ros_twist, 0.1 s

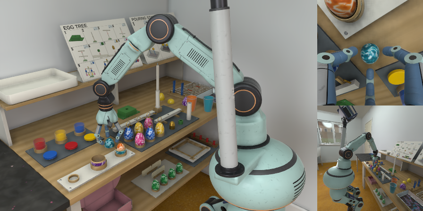R 467 228 30, 0 -1 -100, 86 50 -1, 57, tips 0 -37 146, 32 18 146, -32 18 146. Base. Camera -432 883 679, 62 -68 -41, -74 -67 0

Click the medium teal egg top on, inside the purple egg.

twist: {linear: {x: -0.001, y: 0.002, z: -0.048}, angular: {x: 0.00, y: 0.00, z: 0.00}}
gripper: {position: 0.057}
thumb: {thumb_x: 0.000, thumb_y: 0.000, thumb_z: 0.000}
index: {index_x: 0.000, index_y: 0.000, index_z: 0.000}
middle: {middle_x: 0.000, middle_y: 0.000, middle_z: 0.000}
cmd_vel: {linear: {x: 0.000, y: 0.000}, angular: {z: 0.00}}
